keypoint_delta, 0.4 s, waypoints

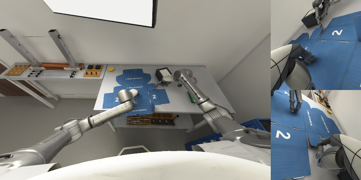R 260 684 547, 0 100 1, -87 0 49, 0, tips 27 86 101, 28 113 133, 6 43 69, -10 40 64. L -4 693 420, 0 100 3, -48 3 -88, 104, tips 9 11 132, 25 -111 135, 6 -113 135, -11 -113 131. Base. Head -6 53. Camera 1489, 0 80 60, 100 0 0

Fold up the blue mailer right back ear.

R473464498500501498500501498t500499501i505507497m500500500r500500500 L499515501504495502491505481t501495502i500499500m500516503 B500500500
